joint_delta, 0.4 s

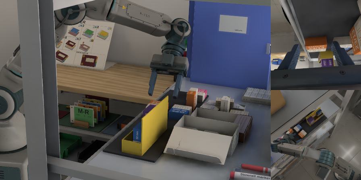R joints -4 31 13 80 -45 94 125, 583 -27 46, -14 -69 -71, 98 -20 0, 66. Torso joints 553. Base. Camera 662 -1321 498, -12 94 -33, 99 13 2

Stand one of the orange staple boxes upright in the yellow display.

R515499491537495464506500 B500500500
